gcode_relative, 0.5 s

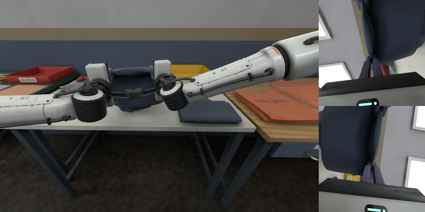R 678 -60 239, 99 12 0, 0 0 100, 9. L 663 114 238, 100 4 0, 0 0 -100, 9. Base. Head -9 32. Camera 159 -13 375, 84 -13 -52, -15 -99 0

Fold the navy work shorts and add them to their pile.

T1 G91 G1 X0.0 Y0.0 Z0.0 A0.0 B0.0 C0.0 S5.0
T2 G91 G1 X0.2 Y-0.5 Z-0.5 A0.0 B0.0 C0.0 S5.4
